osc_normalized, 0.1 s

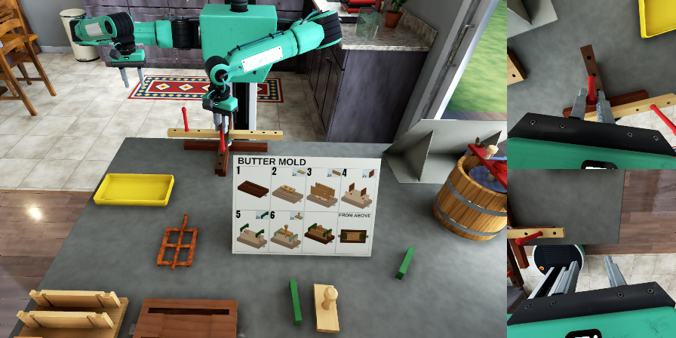R 404 -386 284, 0 0 -100, 15 -99 0, 46. L 588 -45 212, 0 0 -100, -45 -89 0, 18. Base. Camera 1465 60 787, -76 1 -65, -1 100 2

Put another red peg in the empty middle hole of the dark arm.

[0.001, 0.002, 0.000, 0.000, 0.000, 0.000, 0.17, 0.001, -0.004, -0.005, 0.000, 0.000, 0.000, 0.70, 0.000, 0.000, 0.000]
